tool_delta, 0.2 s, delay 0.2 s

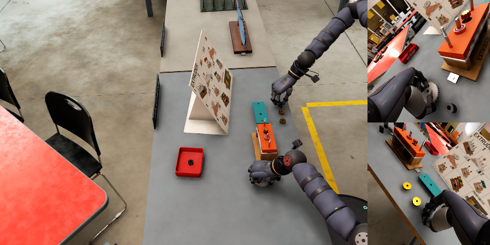R 368 1061 1180, 0 100 0, -94 0 -33, 9, tips 15 32 125, 24 57 126, 6 57 126, -10 40 66, -21 39 60. L 214 1080 771, 0 100 1, 86 0 -51, 9, tips 17 -28 107, 18 -61 108, 6 -44 75, -10 -40 66, -21 -39 59. Base. Camera 1923, -5 70 71, 100 7 0

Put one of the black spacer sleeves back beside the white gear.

R501507474500500500491t501513496i499493498m500495498r500500497l501500497 L503499470500500500491t502490495i502510495m500500495r500500495l501500496 B500500500
